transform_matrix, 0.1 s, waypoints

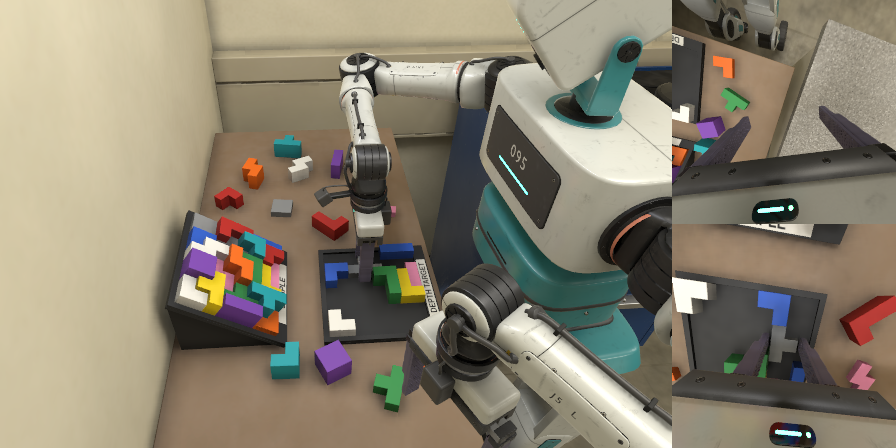R 342 -130 21, 0 0 -100, -10 -99 0, 55. L 329 282 138, 0 0 -100, -34 94 0, 128. Base. Camera 526 560 778, -13 -73 -67, -99 17 1
right matrix: 0.995 -0.103 0.002 0.342 -0.103 -0.995 -0.003 -0.130 0.002 0.003 -1.000 0.021; gripper: 0.055
left matrix: -0.939 -0.343 -0.001 0.329 -0.343 0.939 0.002 0.282 0.000 0.002 -1.000 0.138; gripper: 0.128
base: 0.000 0.000 0.000

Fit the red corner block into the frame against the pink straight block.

right matrix: 0.959 -0.283 0.003 0.363 -0.283 -0.959 -0.004 -0.151 0.004 0.003 -1.000 0.066
left matrix: -0.944 -0.330 -0.001 0.329 -0.330 0.944 -0.002 0.282 0.002 -0.002 -1.000 0.138
